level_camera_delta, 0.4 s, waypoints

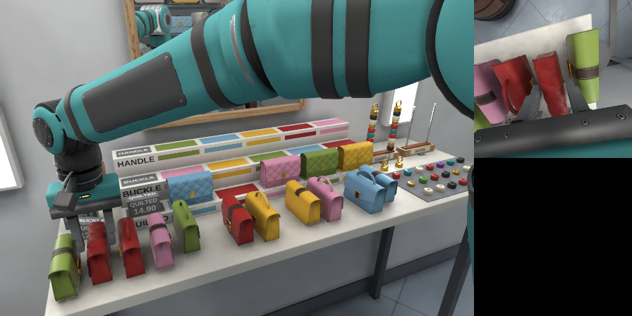R -266 374 487, 0 100 0, -93 0 -37, 42. Base. Camera 436, -1 40 92, 100 1 0

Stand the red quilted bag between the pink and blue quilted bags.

R501508500500500500500 B500500500
